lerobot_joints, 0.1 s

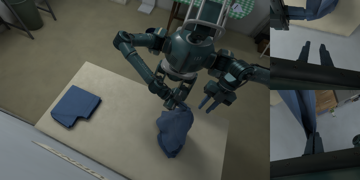R joints 124 27 -116 101 5 23 -65, 448 97 1202, 5 93 -37, -98 12 15, 2. L joints 137 38 -95 94 110 -89 -126, 467 142 1312, 47 -13 -87, 10 99 -10, 27. Torso joints 416. Base. Camera 822 -65 1915, -44 -16 -88, -41 91 4
{"right_j1.pos": 123.6, "right_j2.pos": 26.7, "right_j3.pos": -116.2, "right_j4.pos": 101.1, "right_j5.pos": 5.1, "right_j6.pos": 23.0, "right_j7.pos": -64.7, "right_grip.pos": 2, "left_j1.pos": 137.0, "left_j2.pos": 38.3, "left_j3.pos": -94.9, "left_j4.pos": 94.1, "left_j5.pos": 109.6, "left_j6.pos": -89.4, "left_j7.pos": -126.3, "left_grip.pos": 24, "t1.pos": 415.8, "forward.pos": 0.0, "left.pos": 0.0, "turn_left.pos": 0.0}

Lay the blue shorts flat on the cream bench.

{"right_j1.pos": 124.2, "right_j2.pos": 28.3, "right_j3.pos": -116.3, "right_j4.pos": 102.8, "right_j5.pos": 6.2, "right_j6.pos": 20.3, "right_j7.pos": -63.1, "right_grip.pos": 0, "left_j1.pos": 137.4, "left_j2.pos": 39.5, "left_j3.pos": -94.3, "left_j4.pos": 93.4, "left_j5.pos": 110.2, "left_j6.pos": -91.2, "left_j7.pos": -127.8, "left_grip.pos": 29, "t1.pos": 415.9, "forward.pos": -0.2, "left.pos": 0.1, "turn_left.pos": 0.0}
